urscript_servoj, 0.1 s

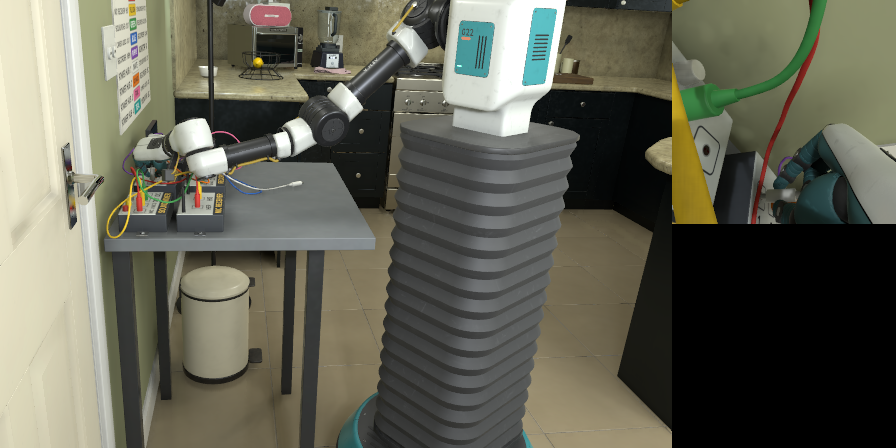R joints 36 20 41 -50 -65 46, 517 -588 915, -34 -58 -74, 66 -71 25, 0, tips 8 36 124, 17 57 126, 6 44 65, -10 43 57, -22 41 52. Torso joints 415. Base. Camera 1182 769 1338, -65 -68 -34, -73 68 6
servoj([0.6345, 0.3466, 0.7224, -0.8683, -1.1275, 0.8046])
rq_move(255)
set_thumb([0.008, 0.036, 0.124])
set_index([0.017, 0.057, 0.126])
set_middle([0.006, 0.044, 0.065])
set_ring([-0.010, 0.043, 0.057])
set_little([-0.022, 0.041, 0.052])
set_torso([0.415])
set_base([0.000, 0.000, 0.0000])

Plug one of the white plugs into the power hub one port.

servoj([0.6341, 0.3465, 0.7155, -0.8711, -1.1216, 0.8121])
set_thumb([0.015, 0.056, 0.117])
set_index([0.020, 0.036, 0.117])
set_middle([0.006, 0.044, 0.066])
set_ring([-0.010, 0.042, 0.058])
set_little([-0.021, 0.041, 0.053])
set_base([0.000, 0.000, 0.0001])
